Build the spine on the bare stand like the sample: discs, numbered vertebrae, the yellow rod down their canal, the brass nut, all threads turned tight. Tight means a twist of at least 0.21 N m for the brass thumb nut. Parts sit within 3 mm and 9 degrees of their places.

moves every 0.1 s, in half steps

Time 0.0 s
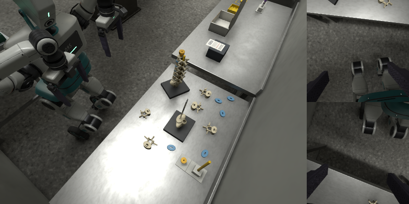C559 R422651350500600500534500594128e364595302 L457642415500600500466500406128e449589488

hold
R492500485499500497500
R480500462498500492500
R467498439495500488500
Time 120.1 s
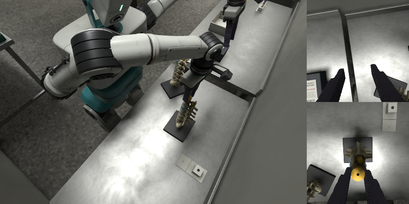C559 R543643340500600500422500438028e476557311 L598630414520597486443500418056e550595483

R501498498500616500500e493484530
R501498498500616500500e498492517
R501496498499616502500e501498507
R501496498499608502500e502498505
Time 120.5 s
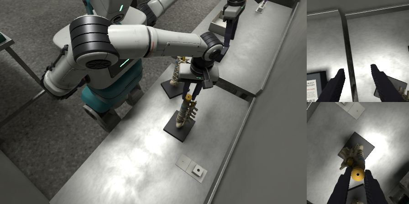C559 R543643340500600501401500510028e475555315 L598630414520597486443500418056e550595483

R501496498499568502500
hold
R501498498500504500500
hold
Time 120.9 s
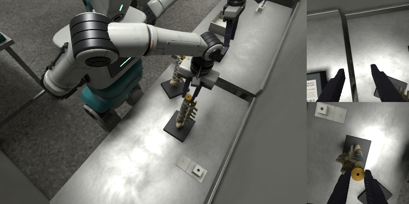C559 R543643340500600500413500550028e475555316 L598630414520597486443500418056e550595483

hold
R501498498500500500510
R501498498500500500509
hold
hold
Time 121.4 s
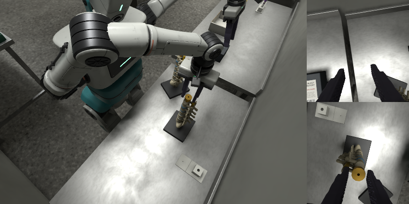C559 R543643340500600500414500550038e475554316 L598630414520597486443500418056e550595483

R499500502500490500500
R499500502500450500500
R497500501499410502500
R498500499499392502500
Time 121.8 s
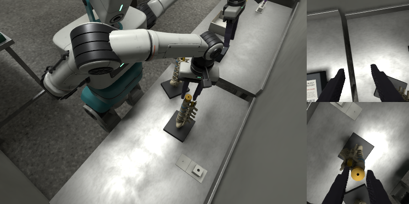C559 R543643340500600500400500505037e476557312 L598630414520597486443500418056e550595483

R500500500500388500500
R500500500500388500500
R498500499500390500500
R500500500500390500500
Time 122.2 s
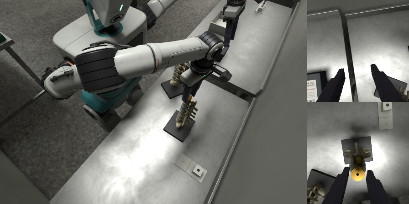C559 R543643340500600500430500428037e478562304 L598630414520597486443500418056e550595483

R500500500500388500500
R501500498500388500500e507524479
R499500497500390500500
R500500500500390500500
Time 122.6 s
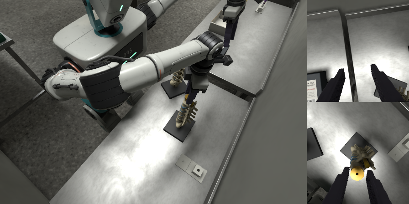C559 R543643340500600500508500400037e480568299 L598630414520597486443500418056e550595483

R500500500500388500500
R500500500500388500500
R500500500500388500500e508522489
R500500500499388502500
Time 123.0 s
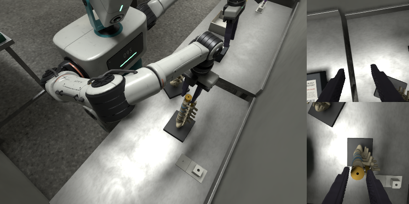C559 R543643340500600500581499442037e482574295 L598630414520597486443500418056e550595483

R502500501499390502500
R502502501500390500500
R500502500500388500500e507520492
R500500500500388500500
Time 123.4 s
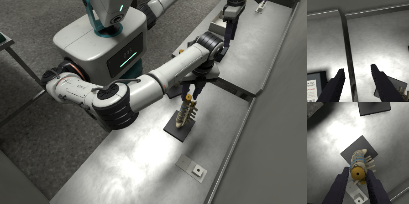C559 R543643340500600500597500523037e484579293 L598630414520597486443500418056e550595483

R500500500500388500500
R501500498500388500500
R500500500499390502500
R501500503499390502500e506512501
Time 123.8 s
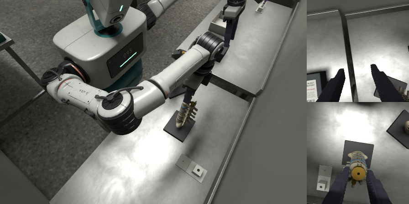C559 R543643340500600500547500588037e485585292 L598630414520597486443500418056e550595483

R499500502500396500463
R500500500500436500500
R500500500500478500500
R500500500
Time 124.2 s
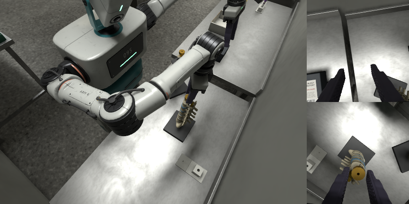C559 R543643340500600500509500600037e486586292 L598630414520597486443500418056e550595483

hold
hold
hold
hold
hold
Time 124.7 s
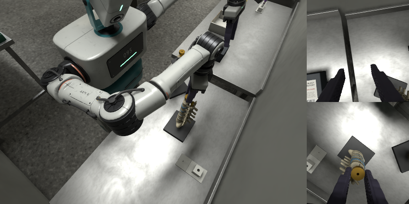C559 R543643340500600500509500600029e486586292 L598630414520597486443500418056e550595483

hold
R501500498498508499500
R501500498500548500500
R500500500500590500500
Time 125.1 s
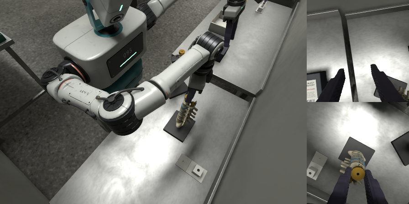C559 R543643340500600500534500594028e486586292 L598630414520597486443500418056e550595483

R500500500500608500500
R500500500500612500500e493476505
R500500500500612500500
R500500500500612500500
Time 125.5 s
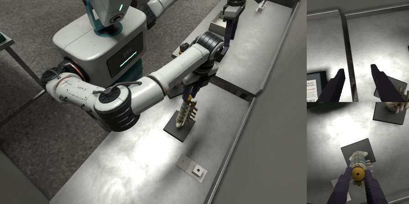C559 R543643340500600500593500536028e484581293 L598630414520597486443500418056e550595483

R500500500500612500500
R500500500500610500500e493476510
R502500501500610500500
R502500501500612500500
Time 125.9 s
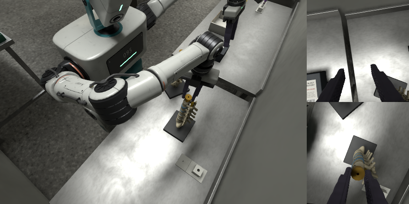C559 R543643340500600500589500454028e483576295 L598630414520597486443500418056e550595483

R502500501500612500500
R503500499500612500500e490472515
R503500499500612500500
R503500499500612500500
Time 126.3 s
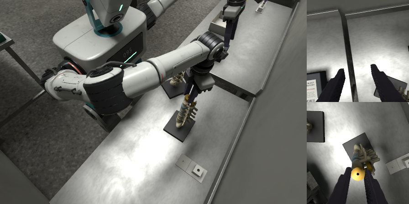C559 R543643340499600500533500406028e481571298 L598630414520597486443500418056e550595483

R503500499499612497500
R503500499499612497500
R503500499500612500500e488470526
R504500497500612500500
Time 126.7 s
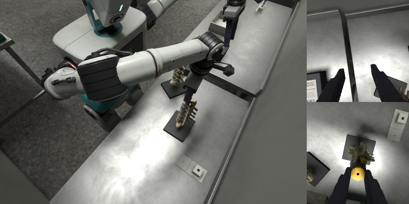C559 R543643340500600501441501419028e479565302 L598630414520597486443500418056e550595483

R504500497498612499500
R502500496498612499500
R502500496497612501500
R502500496497610501500
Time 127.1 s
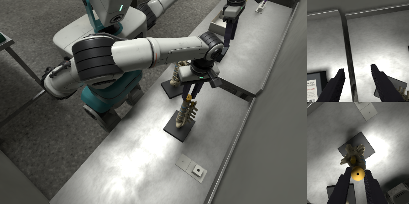C559 R543643340500600501400500491028e477560308 L598630414520597486443500418056e550595483

R502500496498610499500
R502500496498604499500e490476540
R502500496497564501500
R502500496497522501500
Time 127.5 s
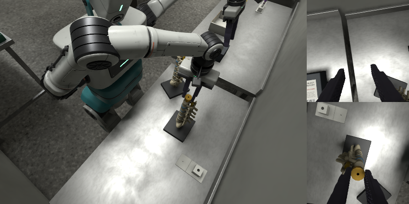C559 R543643340500600500412500548028e475556315 L598630414520597486443500418056e550595483

R501500498500504500500
hold
R501500498500498500510
R501500498500498500509
hold
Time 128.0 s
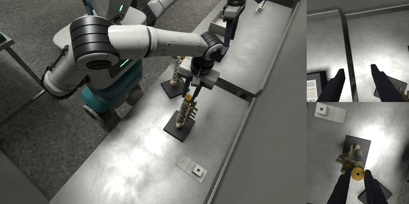C559 R543643340500600500413500550028e475555315 L598630414520597486443500418056e550595483

hold
R498500499500490500500
R498500499500452500500
R500502500500410500500
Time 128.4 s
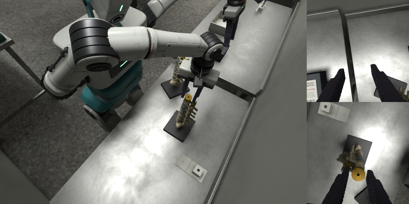C559 R543643340500600500410500543037e475556313 L598630414520597486443500418056e550595483

R500502500500392500500
R500500500500388500500
R500498500500388500500e510522473
R500500500498388499500
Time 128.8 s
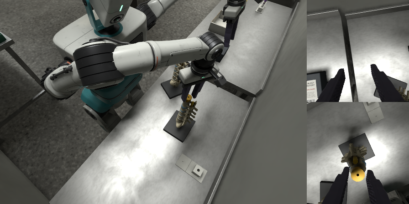C559 R543643340500600500411500454037e478562305 L598630414520597486443500418056e550595483

R500500500498388499500
R500500500500390500500
R500500500500390500500
R500500500500388500500
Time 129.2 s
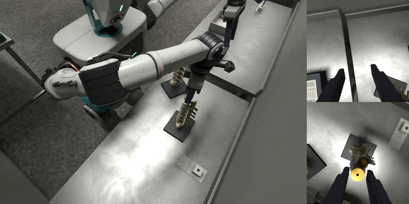C559 R543643340500600500477500403037e480568300 L598630414520597486443500418056e550595483

R500500500500388500500e509522484
R500500500500390500500
R499500502500390500500
R500502500499388502500
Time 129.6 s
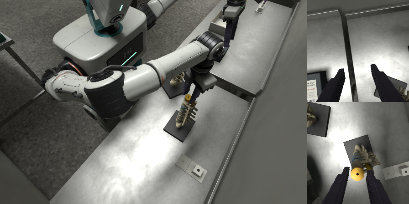C559 R543643340501600500558500419037e482573296 L598630414520597486443500418056e550595483

R500502500499388502500
R500500500500388500500e507520490
R500500500500388500500
R500500500500390500500
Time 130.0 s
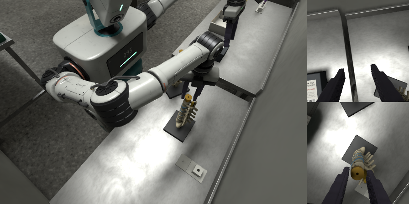C559 R543643340500600500600500491037e484578294 L598630414520597486443500418056e550595483

R500500500500390500500
R500500500499388502500
R500500500499388502500e505516498
R500500500500388500500
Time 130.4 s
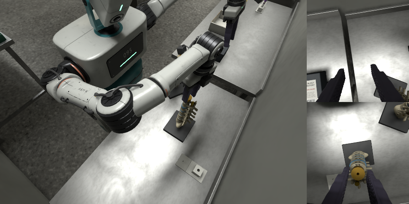C559 R543643340500600500572500569037e485583293 L598630414520597486443500418056e550595483

R500500500500388500500
R500500500500396500463
R500500500500436500500
R500500500
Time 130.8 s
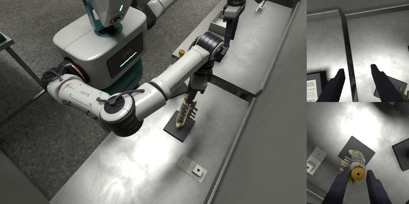C559 R543643340500600500510500599037e486587292 L598630414520597486443500418056e550595483

hold
R500500500500500500500
hold
R501500498500508500500
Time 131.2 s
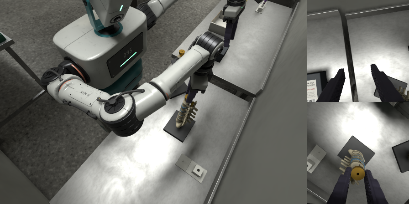C559 R543643340500600500509500600029e486587292 L598630414520597486443500418056e550595483

R501500498500548500500
R500500500500590500500e495480504
R500500500500608500500
R500500500500612500500
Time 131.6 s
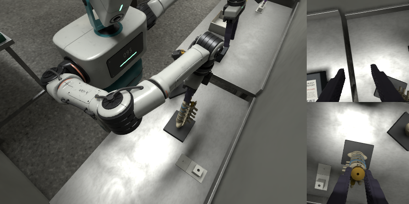C559 R543643340500600500561500579029e485584292 L598630414520597486443500418056e550595483

R500500500500612500500
R500500500500612500500e493476508
R500500500500612500500
R500500500500612500500
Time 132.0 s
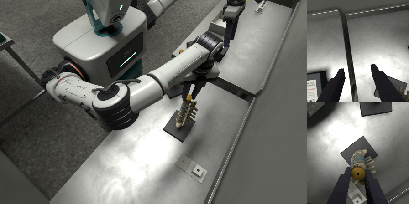C559 R543643340500600500600500505029e484579293 L598630414520597486443500418056e550595483

R502500501500612500500
R502500501500612500500e492474514
R502500501500612500500
R503500499500610500500
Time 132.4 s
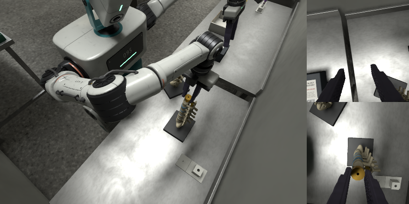C559 R543643340500600500569500428029e482574296 L598630414520597486443500418056e550595483

R503500499500610500500
R503500499501612498500e490472515
R503500499501612498500
R503500499500612500500
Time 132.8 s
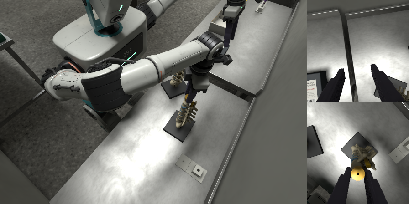C559 R543643340500600500491500400029e480569299 L598630414520597486443500418056e550595483

R503500499500612500500
R504500497498612499500e488470526
R504500497498612499500
R502500496498612499500
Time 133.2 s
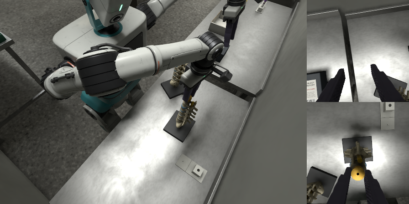C559 R543643340500600501419500441029e478563304 L598630414520597486443500418056e550595483

R502500496498612499500
R502500496498612499500
R502500496497612501500e489474542
R502500496497604501500
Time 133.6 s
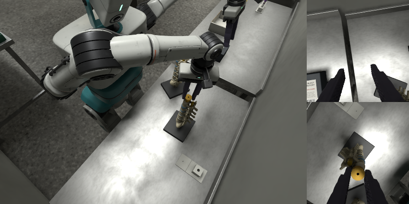C559 R543643340500600501403500523029e476557311 L598630414520597486443500418056e550595483

R502500496497564501500
R502500496500522500500
hold
hold
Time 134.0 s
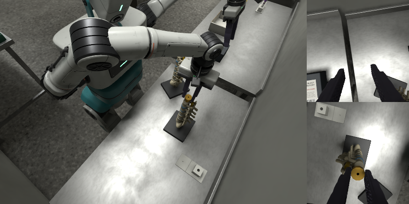C559 R543643340500600501413500550029e475556314 L598630414520597486443500418056e550595483

R500500496498498499510
R500500496498498499508
hold
hold
